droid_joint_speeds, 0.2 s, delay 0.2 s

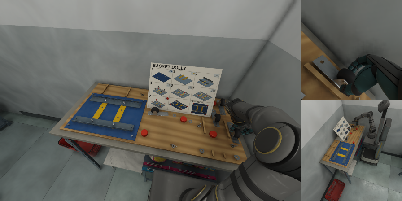R joints 45 18 29 111 -56 56 107, 424 -228 936, 0 0 -100, -2 -100 0, 43, tips 13 12 104, 20 67 105, 6 67 105. Torso joints 521. Base. Head 11 45. Camera 19 174 1495, 69 14 -71, 19 -98 0

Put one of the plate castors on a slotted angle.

[-0.01, 0.01, -0.02, 0.01, -0.02, -0.02, 0.02, 0.47, 0.000, 0.000, 0.000, 0.000, 0.000, 0.000, 0.000, 0.000, 0.000, 0.000, 0.000, 0.000, 0.00, 0.00, 0.00]
